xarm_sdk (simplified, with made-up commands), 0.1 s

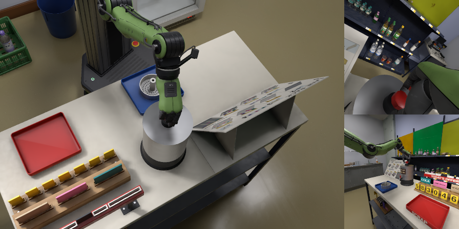R 651 -457 1115, -5 -7 -100, 77 -63 1, 24, tips 15 20 124, 15 74 126, 7 44 70, -10 42 61. Base. Camera 918 -890 2058, -24 41 -88, 76 64 9
arm.set_servo_cartesian([651.2, -456.6, 1114.5, 179.7, 5.0, 50.7])
arm.set_gripper_position(210)
arm.move_thumb(15.4, 20.4, 124.1)
arm.move_index(14.8, 74.3, 125.7)
arm.move_middle(6.5, 44.0, 70.1)
arm.move_ring(-9.9, 41.6, 61.1)
base.move(0.0, 0.0, 0.0)

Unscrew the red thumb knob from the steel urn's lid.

arm.set_servo_cartesian([650.4, -456.7, 1113.9, 179.3, -11.1, 28.3])
arm.set_gripper_position(214)
arm.move_thumb(15.5, 20.0, 124.1)
arm.move_index(14.8, 74.1, 125.7)
arm.move_middle(6.5, 43.6, 73.7)
arm.move_ring(-9.9, 40.5, 65.7)
base.move(0.1, 0.0, 0.0)
